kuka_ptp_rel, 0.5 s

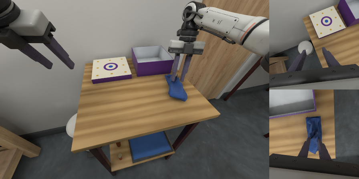R joints 101 19 -98 44 -71 107 -147, 557 -208 50, -26 3 -96, -12 -99 0, 30. L joints 147 53 -122 113 -74 78 -128, 475 257 175, 42 0 -91, -1 -100 0, 66. Torso joints 193. Base. Head 0 44. Camera 152 0 366, 72 0 -69, 0 -100 0

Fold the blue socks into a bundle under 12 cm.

R: PTP_REL {A1 1.23, A2 -6.95, A3 -0.58, A4 -11.91, A5 -5.35, A6 -4.47, A7 -16.79}
R: GRIP(79.8)
L: PTP_REL {A1 -0.06, A2 -0.12, A3 0.00, A4 -0.09, A5 0.02, A6 -0.03, A7 0.00}
